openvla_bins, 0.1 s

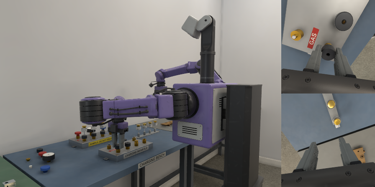R 153 67 1585, 0 100 6, -63 -5 78, 50. L -116 267 1070, 0 100 6, 88 3 -48, 31. Base. Camera 405, 0 -100 -6

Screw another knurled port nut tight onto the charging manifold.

128 128 128 128 128 128 134 128 128 128 128 128 128 120 128 128 128
